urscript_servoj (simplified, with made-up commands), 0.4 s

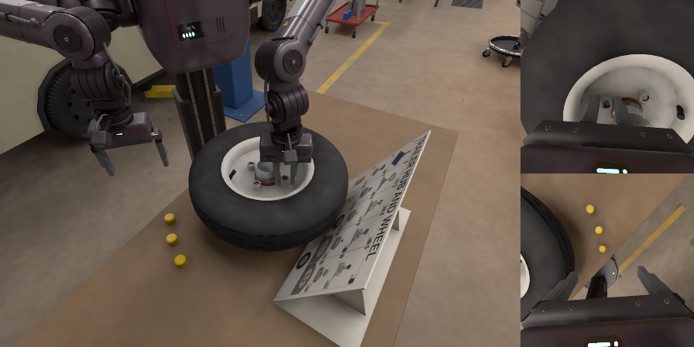R joints 134 66 -134 136 -76 10 -11, 338 -261 221, -1 1 -100, -25 -97 -1, 110. L joints 113 9 -129 95 -53 20 -36, 483 42 157, 1 0 -100, -51 -86 0, 26. Torso joints 785. Base. Camera 899 -212 664, -64 29 -71, 45 89 -4
right: servoj([2.3403, 1.1444, -2.3450, 2.3695, -1.3216, 0.1795, -0.1917])
right: rq_move(0)
left: servoj([1.9787, 0.1635, -2.2597, 1.6531, -0.9238, 0.3426, -0.6364])
left: rq_move(194)
set_torso([0.785])
set_base([0.000, 0.000, 0.0000])

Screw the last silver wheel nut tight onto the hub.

right: servoj([2.3395, 1.1420, -2.3443, 2.3689, -1.3205, 0.1800, -0.1902])
left: servoj([1.9368, 0.2017, -2.2029, 1.6449, -0.9865, 0.3094, -0.3685])
left: rq_move(197)
